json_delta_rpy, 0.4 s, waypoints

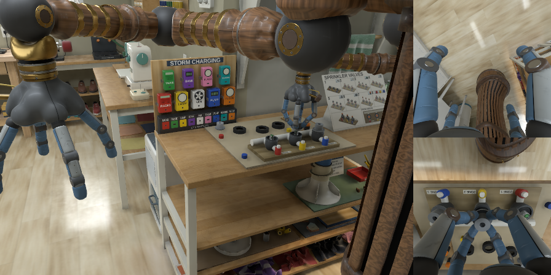R 473 -387 133, -1 0 -100, 90 43 -1, 30, tips 0 -25 179, 26 0 179, 0 25 179, -24 0 178. L 376 624 327, -1 0 -100, 100 -1 -1, 195, tips 0 110 179, 110 0 179, 0 -110 179, -110 0 179. Camera -231 768 639, 68 -60 -41, -66 -75 0

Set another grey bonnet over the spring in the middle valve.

{"right": {"position": {"x": -0.1, "y": 1.2, "z": -22.4}, "rotation": {"roll": 0.0, "pitch": -0.1, "yaw": 0.0}, "grip": 0.08, "thumb": {"thumb_x": 0.0, "thumb_y": 10.0, "thumb_z": -5.0}, "index": {"index_x": -14.1, "index_y": -0.1, "index_z": -6.6}, "middle": {"middle_x": 0.0, "middle_y": -16.4, "middle_z": -7.8}, "ring": {"ring_x": 12.8, "ring_y": -0.1, "ring_z": -6.4}}, "left": {"position": {"x": -0.4, "y": 0.7, "z": -0.2}}}
